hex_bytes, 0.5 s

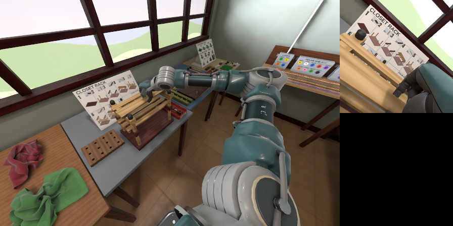R -130 385 507, -15 97 18, -75 -23 62, 14, tips 16 27 124, 15 67 125, 7 45 63, -10 43 56, -22 42 51. Base. Camera 669, 0 70 71, 100 0 0

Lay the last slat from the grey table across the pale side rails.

7E07DF8457FF83E80FFFF800800800800800800800800800800800800800800800800800800
